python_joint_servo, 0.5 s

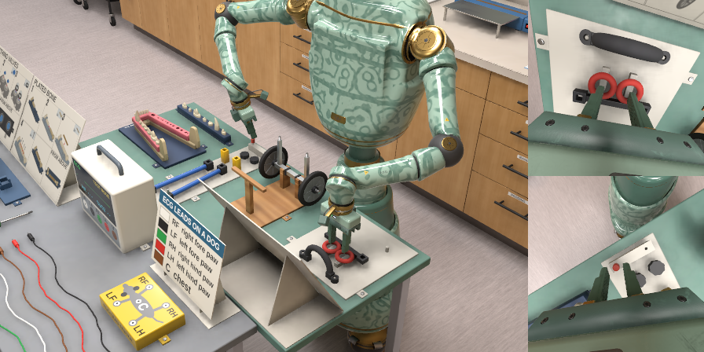R joints 54 75 -94 123 93 -76 -84, 232 -318 73, -23 11 -97, 42 91 1, 26. L joints 45 40 -59 85 85 -99 61, 467 274 51, 0 0 -100, -12 -99 0, 42. Torso joints 410. Base. Camera 1557 1097 1202, -58 -59 -56, -71 71 -2
right.servo_j([0.950, 1.313, -1.639, 2.151, 1.632, -1.335, -1.468])
right.gripper.move(0.026)
left.servo_j([0.793, 0.703, -1.035, 1.480, 1.492, -1.729, 1.059])
left.gripper.move(0.042)
torso.move(0.410)
base.move(0.000, 0.000, 0.000)

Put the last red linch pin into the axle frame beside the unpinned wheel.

right.servo_j([0.910, 1.268, -1.652, 2.089, 1.575, -1.292, -1.478])
